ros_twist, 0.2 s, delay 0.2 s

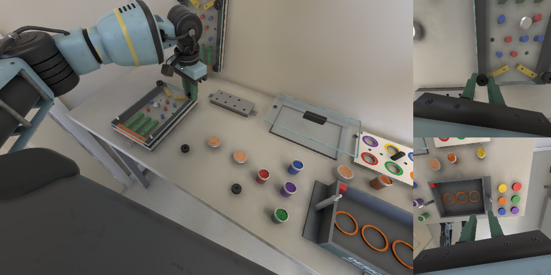R 373 -366 182, 0 0 -100, 0 -100 0, 26. L 611 265 54, 0 0 -100, 38 92 0, 25. Base. Camera 209 30 429, 55 24 -80, 40 -91 0

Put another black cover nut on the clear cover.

right_twist: {linear: {x: 0.000, y: 0.000, z: 0.000}, angular: {x: 0.00, y: 0.00, z: 0.00}}
right_gripper: {position: 0.026}
left_twist: {linear: {x: 0.000, y: 0.000, z: 0.000}, angular: {x: 0.00, y: 0.00, z: 0.00}}
left_gripper: {position: 0.040}
cmd_vel: {linear: {x: 0.000, y: 0.000}, angular: {z: 0.00}}
